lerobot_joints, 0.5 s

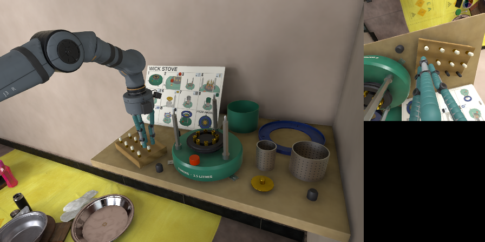R joints -47 52 69 51 -19 71 126, 664 78 80, -1 0 -100, -49 87 1, 24. Torso joints 812. Base. Camera 119 -401 523, 77 45 -46, 45 -89 -11
{"j1.pos": -47.1, "j2.pos": 51.5, "j3.pos": 68.8, "j4.pos": 51.0, "j5.pos": -19.5, "j6.pos": 71.2, "j7.pos": 126.2, "grip.pos": 19, "t1.pos": 812.1, "forward.pos": 0.0, "left.pos": 0.0, "turn_left.pos": 0.0}

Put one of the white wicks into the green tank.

{"j1.pos": -47.9, "j2.pos": 52.4, "j3.pos": 71.2, "j4.pos": 50.9, "j5.pos": -18.9, "j6.pos": 67.9, "j7.pos": 127.0, "grip.pos": 19, "t1.pos": 812.1, "forward.pos": 0.0, "left.pos": -0.1, "turn_left.pos": 0.0}
